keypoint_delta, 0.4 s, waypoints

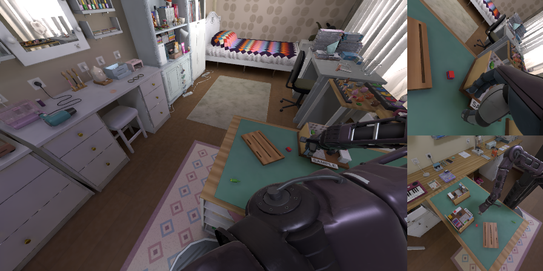R 454 472 357, 10 99 -6, 46 1 89, 29, tips 13 18 104, 20 60 105, 5 60 105, -9 34 56, -18 33 50. Base. Head -38 46. Camera 602, 0 72 69, 100 0 0

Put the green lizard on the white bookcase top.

R458507485522501501479501521t500500501i500500500m500500500r500500500l500500500 B500500500
